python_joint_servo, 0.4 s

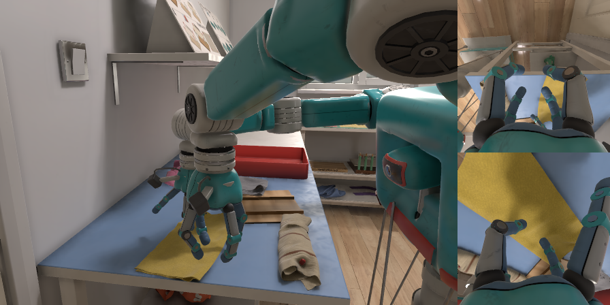R joints 94 11 -68 47 84 -91 152, 563 10 51, 0 1 -100, -14 -99 -1, 34, tips 0 -24 123, 96 0 108, 0 23 123, -93 0 111. L joints 118 58 -110 101 -65 68 98, 483 208 110, 0 0 -100, 74 67 0, 43, tips 0 28 123, 28 0 123, 0 -28 123, -28 0 123. Torso joints 296. Base. Camera 405 646 371, 12 -96 -24, -99 -13 0
right.servo_j([1.640, 0.189, -1.183, 0.821, 1.458, -1.587, 2.655])
right.gripper.move(0.034)
right.move_thumb(0.000, -0.024, 0.123)
right.move_index(0.096, 0.000, 0.108)
right.move_middle(0.000, 0.023, 0.123)
right.move_ring(-0.093, 0.000, 0.111)
left.servo_j([2.055, 1.010, -1.921, 1.768, -1.139, 1.178, 1.712])
left.gripper.move(0.043)
left.move_thumb(0.000, 0.028, 0.123)
left.move_index(0.028, 0.000, 0.123)
left.move_middle(0.000, -0.028, 0.123)
left.move_ring(-0.028, 0.000, 0.123)
torso.move(0.296)
base.move(0.000, 0.000, 0.000)

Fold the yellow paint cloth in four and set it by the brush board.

right.servo_j([1.597, 0.170, -1.196, 0.806, 1.430, -1.547, 2.647])
right.move_index(0.097, 0.000, 0.108)
right.move_middle(0.000, 0.024, 0.123)
right.move_ring(-0.095, 0.000, 0.109)
left.servo_j([2.054, 1.009, -1.921, 1.767, -1.139, 1.179, 1.711])
left.gripper.move(0.044)
left.move_index(0.029, 0.000, 0.124)
left.move_middle(0.000, -0.029, 0.123)
left.move_ring(-0.029, 0.000, 0.123)
